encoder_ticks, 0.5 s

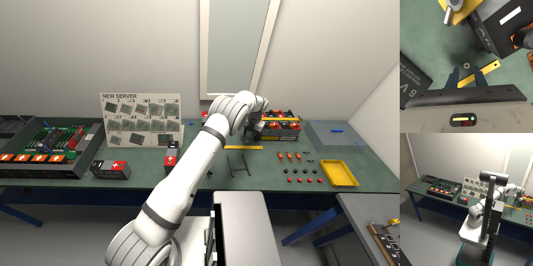R joints 126 62 59 0 60 -4, -352 -575 48, 1 0 -100, -85 52 -1, 34. Torso joints 555. Base. Head -90 46. Camera -77 69 737, 0 -70 -72, -100 0 0
3478,2754,2717,2052,2726,1997,34,555,0,0,2048,1025,2569

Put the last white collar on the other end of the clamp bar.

3478,2766,2727,2051,2702,1997,34,555,0,0,2048,1026,2569
